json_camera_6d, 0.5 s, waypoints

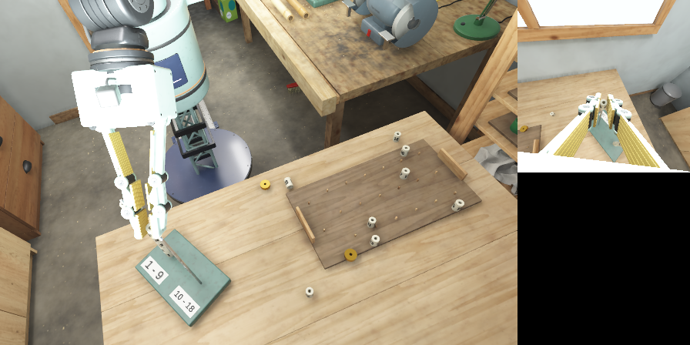R -180 81 528, 8 97 22, -99 6 10, 16. Camera 805, -12 -57 -81
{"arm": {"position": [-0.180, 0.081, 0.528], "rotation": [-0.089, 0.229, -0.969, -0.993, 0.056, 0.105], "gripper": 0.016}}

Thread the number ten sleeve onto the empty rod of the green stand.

{"arm": {"position": [-0.179, 0.088, 0.538], "rotation": [-0.087, 0.231, -0.969, -0.993, 0.057, 0.103], "gripper": 0.000}}
